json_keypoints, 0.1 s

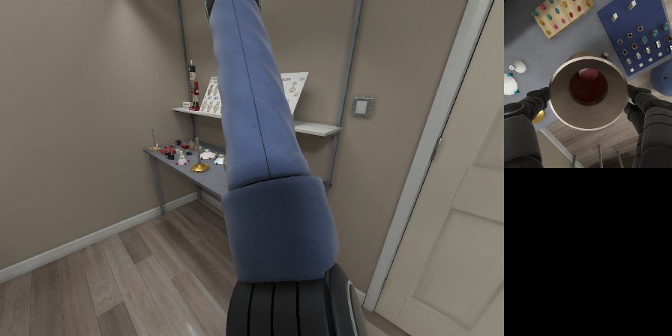R 464 -1033 1021, 0 -1 -100, -47 88 0, 121, tips 0 -74 177, 15 70 179, -15 69 179. Base. Head -72 22. Camera 83 -98 1284, 28 -88 -39, -95 -31 0
{"arm": {"points": [464.1, -1032.8, 1140.5, 497.1, -1095.6, 1020.7, 430.1, -971.4, 1020.3], "thumb": [0.0, -74.2, 177.4], "index": [15.2, 70.1, 178.9], "middle": [-15.2, 68.8, 178.7]}, "base": [0.0, 0.0, 0.000], "head": [-1.259, 0.390]}

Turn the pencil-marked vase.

{"arm": {"points": [463.5, -1032.3, 1141.7, 493.2, -1088.4, 1021.9, 432.9, -977.7, 1021.5], "thumb": [0.0, -58.9, 179.0], "index": [15.2, 59.2, 180.1], "middle": [-15.2, 56.8, 179.8]}, "head": [-1.258, 0.390]}
